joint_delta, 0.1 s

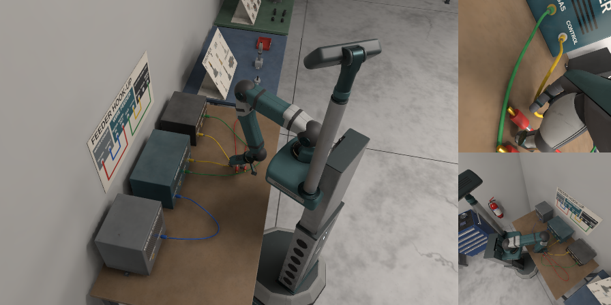R joints -3 74 130 -66 -31, 413 17 874, 17 -30 -94, 88 47 1, 21, tips 15 22 124, 16 72 126, 7 44 74. Torso joints 872. Base. Camera -338 1058 2438, 41 -52 -75, -76 -64 4

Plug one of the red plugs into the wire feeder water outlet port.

R492509497498504501t500500500i499500499m500500500 B500500500
